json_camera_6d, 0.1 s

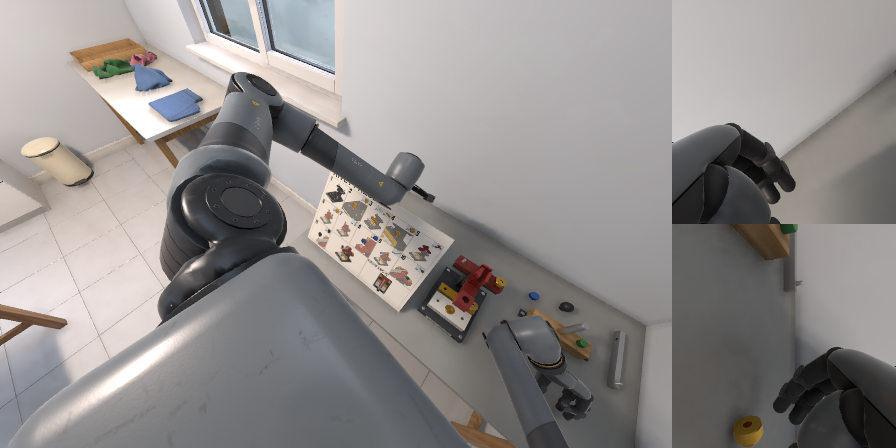R 525 445 547, -11 97 21, 99 14 -10, 42, tips 16 18 124, 26 76 125, 6 76 125, -13 40 67. L 199 -98 750, -17 49 86, -50 70 -50, 35, tips 16 -21 124, 26 -72 125, 6 -73 125, -13 -40 67. Base. Head 50 55. Camera 1534, 0 -57 -82
{"right": {"position": [0.525, 0.445, 0.547], "rotation": [0.121, -0.192, 0.974, 0.986, 0.137, -0.096], "gripper": 0.042, "thumb": [0.016, 0.018, 0.124], "index": [0.026, 0.076, 0.125], "middle": [0.006, 0.076, 0.125], "ring": [-0.013, 0.040, 0.067]}, "left": {"position": [0.199, -0.098, 0.750], "rotation": [0.847, 0.515, -0.129, -0.504, 0.704, -0.500], "gripper": 0.035, "thumb": [0.016, -0.021, 0.124], "index": [0.026, -0.072, 0.125], "middle": [0.006, -0.073, 0.125], "ring": [-0.013, -0.040, 0.067]}, "base": [0.000, 0.000, 0.000], "head": [0.877, 0.959]}

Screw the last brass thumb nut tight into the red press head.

{"right": {"position": [0.527, 0.443, 0.548], "rotation": [0.207, -0.121, 0.971, 0.954, 0.247, -0.172], "gripper": 0.042, "thumb": [0.017, 0.018, 0.124], "index": [0.026, 0.075, 0.125], "middle": [0.006, 0.076, 0.125], "ring": [-0.013, 0.040, 0.067]}, "left": {"position": [0.199, -0.098, 0.750], "rotation": [0.847, 0.515, -0.129, -0.504, 0.704, -0.500], "gripper": 0.034, "thumb": [0.017, -0.022, 0.124], "index": [0.026, -0.072, 0.125], "middle": [0.006, -0.073, 0.125], "ring": [-0.013, -0.040, 0.067]}, "base": [0.000, 0.000, 0.000], "head": [0.877, 0.959]}
